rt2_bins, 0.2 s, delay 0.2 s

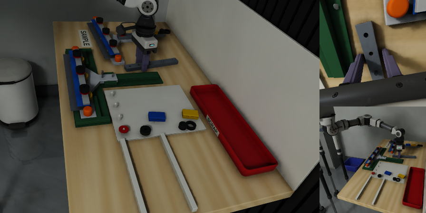R 774 224 8, 0 -2 -100, -18 98 -2, 39. Base. Camera 512 -601 536, 31 71 -64, 95 -29 15

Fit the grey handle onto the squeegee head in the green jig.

0 128 128 128 128 128 128 212 128 128 128
